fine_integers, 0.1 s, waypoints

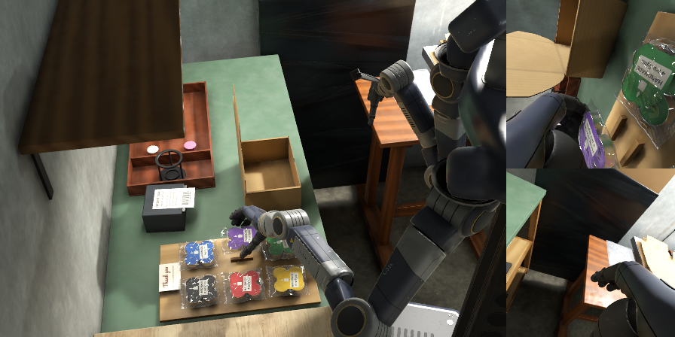R 279 -398 163, 17 0 -99, 7 -100 2, 96, tips 15 -12 123, 21 106 124, 4 106 125, -13 107 122, -28 104 102. L 557 91 74, 58 17 -80, -27 96 0, 85, tips 15 4 124, 21 -96 125, 4 -97 125, -12 -89 122, -28 -91 108. Base. Camera 253 1030 1250, 20 -70 -69, -97 -23 -4
27907,-39841,16335,31196,1088,2596,9600,1493,-1201,12307,2112,10563,12425,394,10632,12533,-1255,10666,12163,-2815,10435,10224,55658,9147,7357,-3444,24713,1173,8517,1494,383,12400,2101,-9593,12511,435,-9676,12508,-1248,-8944,12164,-2798,-9149,10825,0,0,0

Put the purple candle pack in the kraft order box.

27848,-39854,16325,31195,1084,2611,9600,1492,-1200,12307,2112,10562,12425,393,10631,12533,-1256,10666,12164,-2815,10434,10224,51287,9459,10928,-3455,24731,1168,7024,1538,-1006,12540,2094,-8783,12621,403,-9246,12527,-1245,-8994,12161,-2795,-9167,10819,-10,34,-9
